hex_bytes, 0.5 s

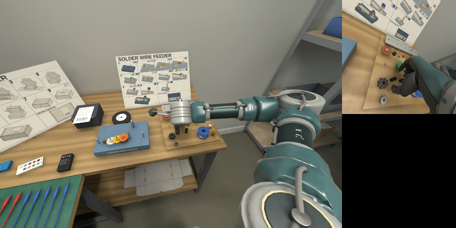R 33 493 415, 0 100 0, 16 0 99, 31, tips 15 15 124, 15 78 125, 6 44 74, -10 40 66, -21 39 59. Base. Head -31 44. Camera 552, 0 70 72, 100 0 0

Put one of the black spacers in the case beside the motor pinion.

7DA80F81E8107FD820B3780081F8008007E0800800800800800800800800800800800800800800800
